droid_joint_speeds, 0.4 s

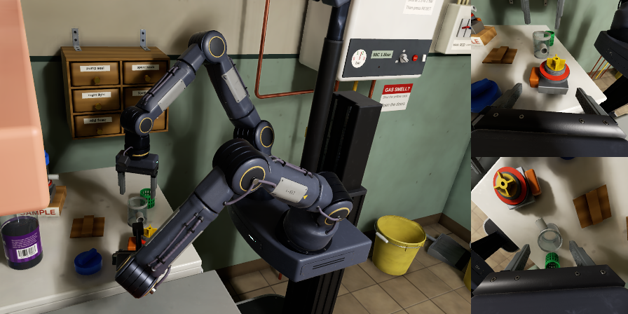R joints -19 33 -7 96 -19 57 147, 473 -132 109, 0 0 -100, 85 -53 0, 80. L joints -2 60 -16 76 48 81 41, 504 63 41, -29 -83 -48, -94 33 0, 110. Torso joints 514. Base. Camera 723 897 765, -43 -79 -44, -90 43 10

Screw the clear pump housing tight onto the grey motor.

[0.02, 0.08, -0.02, 0.04, -0.01, -0.12, 0.01, 0.27, -0.04, 0.04, 0.03, 0.04, 0.03, -0.09, -0.02, 0.00, 0.000, 0.000, 0.000, 0.000]
